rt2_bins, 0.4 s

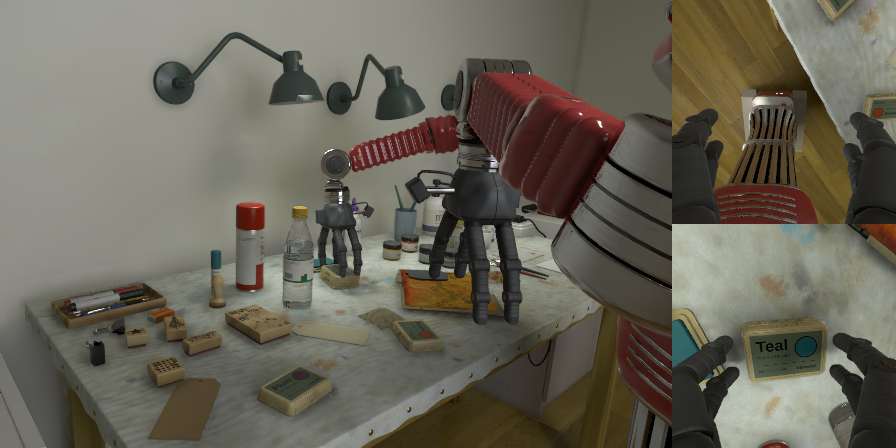R 464 -619 41, -6 11 -99, -25 96 13, 100, tips 18 -59 147, 18 57 147, -18 58 147, -18 -58 147. L 394 -68 191, 0 0 -100, 0 -100 0, 126, tips 18 74 147, 18 -74 147, -18 -74 147, -18 74 147. Camera 651 483 401, -15 -96 -23, -99 14 5

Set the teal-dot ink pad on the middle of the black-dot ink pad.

0 127 129 128 124 125 130 49 128 128 128 128 128 128 128 128 128 128 128 128 128 128 128 128 128 128 0 128 128 128 128 128 128 128 128 128 128 128 128
